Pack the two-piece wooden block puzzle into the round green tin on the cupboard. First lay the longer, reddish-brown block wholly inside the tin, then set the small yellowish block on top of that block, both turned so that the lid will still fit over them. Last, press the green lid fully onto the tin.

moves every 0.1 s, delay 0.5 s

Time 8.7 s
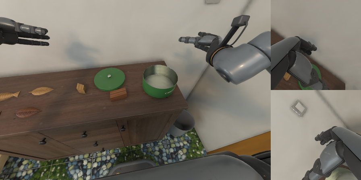C552 R555553355444519581583519553096t517487622i529606624m506607625r482607621e624571250 L420543346582536544557461427096t517513622i529394624m506393625r482393621e387591253

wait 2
Rr501490501
Rr504458495
Rr505437468
Rr503449449
Rr501478455
Rr500497477
Rr500500492
Rr500500497
R494504499499497498500t500505501i500496501m500495500
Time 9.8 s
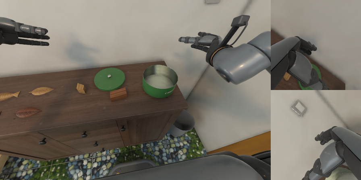C552 R555553355444519581583519553096t517487622i529606624m506607625r487550603e624571250 L420543346582536544557461427096t517513622i529394624m506393625r482393621e387591253

R485511497498492496500
R473519494496486491500t500506502i500496501m500495500
R463526491495481486500t500505502i500497501m500499500
R455532490494477481500t500511503i500494502m500496501r500500498
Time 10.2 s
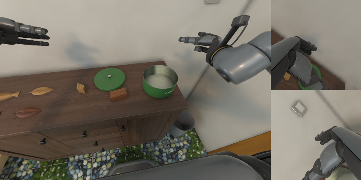C552 R555553355444519581583519553096t517487622i529606624m506607625r487540568e624571250 L420543346582536544557461427096t517513622i529394624m506393625r482393621e387591253

R452533490495475479500t500499500i500499500m500499500r500500499
R454531492496475481500t500505501i500496500m500495500r500500499
R460528493496477484500t500511502i500494501m500492500r500500497
R464527494497479485500t500495499i500502499m500501500r500500501e493483530
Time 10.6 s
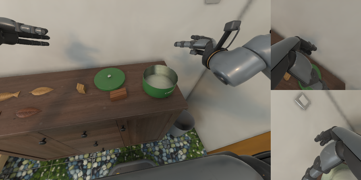C552 R546559353435528571575513564092t517493624i529601625m506602625r487540567e625567251 L420543346582536544557461427096t517513622i529394624m506393625r482393621e387591253

R461530495497477486500t500493498e491524535
R453535495497473486500t500491498e485543542
R449540495497470486500e477542545
R449541496498470486500i500501500e472537544
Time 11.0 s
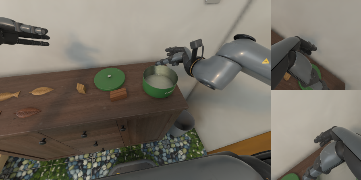C552 R526574348426552543550501587082t517499625i528596626m506598625r487540565e624549261 L420543346582536544557461427096t517513622i529394624m506393625r482393621e387591253

R450541497499471487500
R454540498500473487500
R464533499501479490500
R476523500502486493500
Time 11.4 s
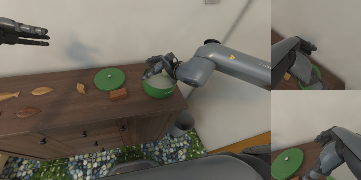C552 R508589344428569513516498599089t517494624i528599625m506600625r487540566e618562278 L420543346582537544557461427096t517513622i529394624m506393625r482393621e387591253

R487512500501493496500
hold
hold
hold
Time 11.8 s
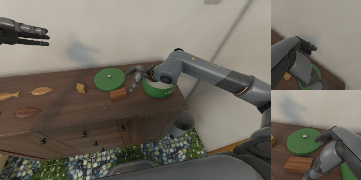C552 R489606342443581486475500597090t517494624i528600625m506600625r487540566e604574294 L420543346582536544557461427096t517513622i529394624m506393625r482393621e387591253

hold
R497508500t500501500i500498500m500498500
R494516500t500507500i499492500m500493500
R493521499t500511500i499488500m500489500
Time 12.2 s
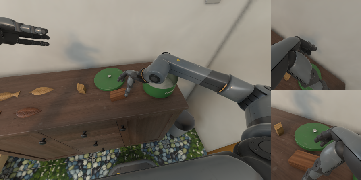C552 R484611342449584482466500594090t517494624i528600625m506600625r487540566e601575297 L420543346582536544557461427096t517513622i529394624m506393625r482393621e387591253

R494523499t500510500i499489500m500488500
R497522500t500509500i499489500m500488500
R498515500t500509500i499489500m500488500
R500509500t500509500i499489500m500488500
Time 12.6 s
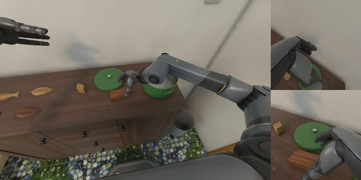C552 R483614342449584482466500594084t517496624i528596625m506597625r487540566e600577297 L420543346582536544557461427096t517513622i529394624m506393625r482393621e387591253

Rt500508500i499488500m500488500
Rt500508500i499495500m500494500
Rt500509500i500497500m500494500
Rt500507499i500495499m500496499r500500499
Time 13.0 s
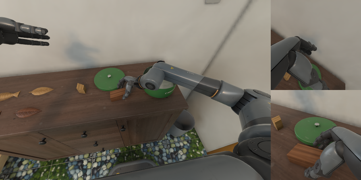C552 R481623342449584482466500594056t517509624i527581625m506582625r487540566e598581296 L420543346582536544557461427096t517513622i529394624m506393625r482393621e387591253

Rt501517496i499489497m500491496r500500497
Rt502526493i499485496m500487494
Rr500500497
Rt503529493i499484497m500486496r500500497
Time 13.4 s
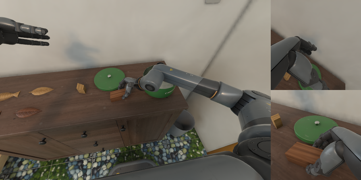C552 R481624342449584482466500594041t517516625i526573625m506573626r487540566e598581296 L420543346582536544557461427096t517513622i529394624m506393625r482393621e387591253

Rr500500497
Rr500500497
hold
Rr500501497
hold
R500498500
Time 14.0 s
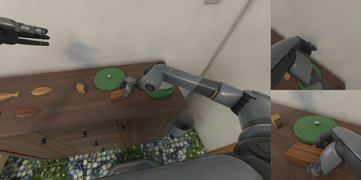C552 R481624342449584482466500594039t516516623i526571625m506571624r487540562e598581296 L420543346582536544557461427096t517513622i529394624m506393625r482393621e387591253

R500487500500501500500r500501499
R501475500500502500500
R509462503500505500500
R518455507500509500500
R531460512500510500500
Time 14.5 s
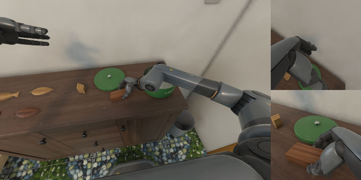C552 R481624342449584482466500594039t516516624i526571625m506571625r487541558e598581296 L420543346582536544557461427096t517513622i529394624m506393625r482393621e387591253

R541470517500510500500e524479483
R547478521500510500500
R549483522500510500500
R549487522500511500500
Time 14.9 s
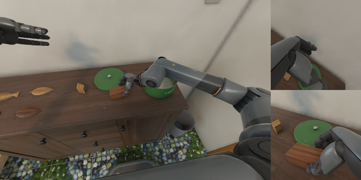C552 R484611343448584485472500596039t516516624i526571625m506571625r487542557e601574297 L420543346582536544557461427096t517513622i529394624m506393625r482393621e388591253

R549491522500511500500
R549496522500510500500
R548501522500509500500t504528494i499485496r500501499
R539504518500508500500
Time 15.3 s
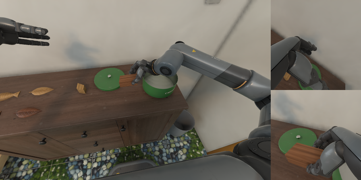C552 R502599351446584493487500599039t516516624i526571625m506571625r487542557e612565288 L420543346582536544557461427096t517513622i529394624m506393625r482393621e387591253

R526504512500506500500
R513502506
R504501502
hold
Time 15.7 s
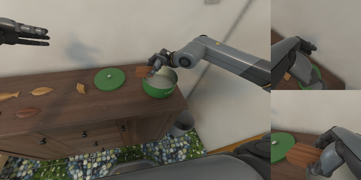C552 R523596361446584502503500600039t516516624i526571625m506571625r487542557e619556278 L420543346582536544557461427096t517513622i529394624m506393625r482393621e387591253

hold
R500509500
R500519500
R500530500
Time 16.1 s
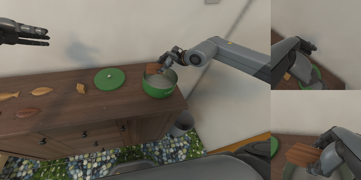C552 R533598366446584505510500600039t517516624i526571625m506570625r486543556e620554276 L420543346582536544557461427096t517513622i529394624m506393625r482393621e387591253

R501536500
R501537500
R501532500
R500523500
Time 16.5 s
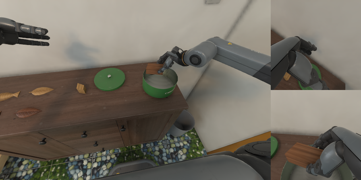C552 R533600366446584505510500600039t517516624i526571625m506570625r486543556e620556276 L420543346582536544557461427096t517513622i529394624m506393625r482393621e387591253

R500516500
R500511500
R500510500
R500506500
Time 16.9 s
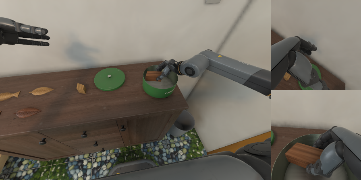C552 R533615366446584505509500600039t517516624i526571625m506570625r486543556e619563276 L420543346582536544557461427096t517513622i529394624m506393625r482393621e387591253

hold
hold
R500500500t502522496i499489497m500490497
Rt501507499i500496499m500497499
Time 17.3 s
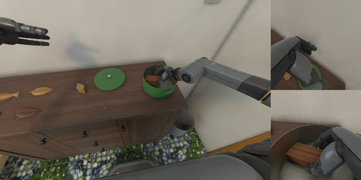C552 R533622366446584505509500600039t517516624i526571625m506570625r486543556e618566277 L420543346582536544557461427096t517513622i529394624m506393625r482393621e387591253

R500499500t500499500i500501500m500501500
Rt500499500i500501500m500501500
Rt500499500i500502500m500502500
Rt500499500i500502500m500502500
Rt500496500i501507500m500507500r500499502
Rt500492500i501511500m500511500r500499505
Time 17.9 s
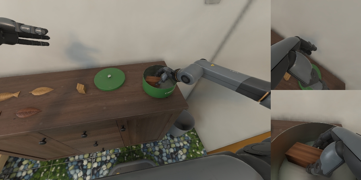C552 R533623366446584505510500600040t517514624i526571625m506571625r486543556e618566277 L420543346582536544557461427096t517513622i529394624m506393625r482393621e387591253

Rt500495500r500499505
Rt500499500r500499505
R500498500t500501500i500503500m500503500r500499505
R500489499t500495500i501507500m500508500r500499505
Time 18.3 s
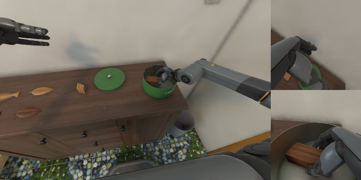C552 R533623366446584505510500600045t517512624i526574625m506574625r486543556e618566277 L420543346582536544557461427096t517513622i529394624m506393625r482393621e387591253

R500478499t500491500i501511500m500511500
R500466499
R499456500
R492452498500500501500
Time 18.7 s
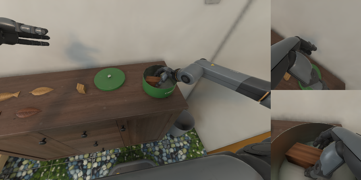C552 R533623366446584505510500600060t517507624i527584625m506584625r487541562e618566277 L420543346582536544557461427096t517513622i529394624m506393625r482393621e387591253

R481456496500500502500
R467469495500501502500
R455483494500501502500
R449495493
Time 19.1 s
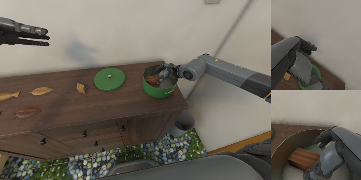C552 R533612366446584505510500600079t517499624i528595625m506594625r487541566e619559276 L420543346582536544557461427096t517513622i529394624m506393625r482393621e387591253

R448501493500500502500
R448502492
R448502491501501502500
R448502492501501502500
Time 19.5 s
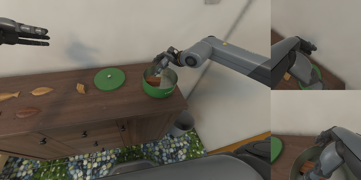C551 R523596364444583506511500599080t517498624i528595625m506595625r487541566e616559283 L420543346582536544557461427096t517513622i529394624m506393625r482393621e387591253

R447502492500500502500
R448502492500500502500
R449502492e457516522
R449502492500501502500
